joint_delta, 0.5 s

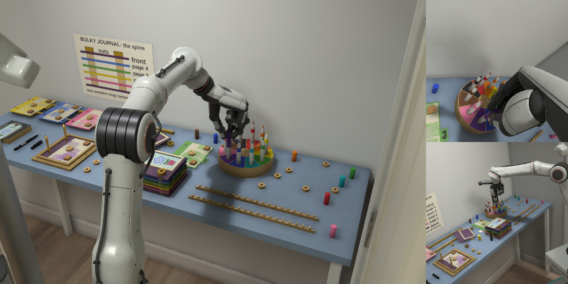R joints -36 16 82 -57 76 46, 639 294 136, 3 -2 -100, 94 -34 4, 4, tips 22 53 176, 34 76 178, 9 80 178, -14 60 79, -31 59 72. Torso joints 287. Base. Camera -168 -559 811, 56 65 -52, 75 -66 0

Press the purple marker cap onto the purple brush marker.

R500501516501483517496t500513496i498494498m500494497r499501500l501500500
